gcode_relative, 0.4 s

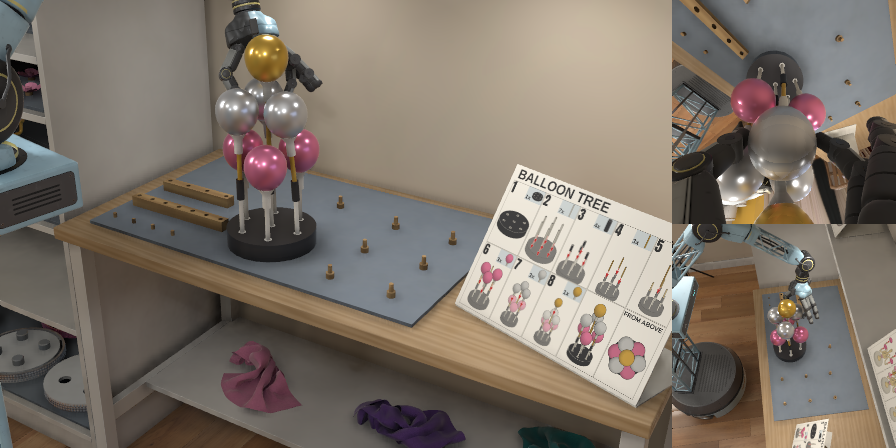R 741 56 331, -14 -39 -91, 84 -54 10, 83, tips 0 -56 176, 30 111 168, 0 50 178, -30 113 167. Camera -535 -1323 910, 67 61 -43, 68 -74 0

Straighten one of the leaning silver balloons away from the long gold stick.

G91 G1 X-1.3 Y-8.3 Z2.5 A2.6 B0.5 C0.1 S81.1
M100 (index) 0.0 7.5 -5.0
M100 (middle) 0.0 1.2 0.0
M100 (ring) 0.0 7.8 -5.4
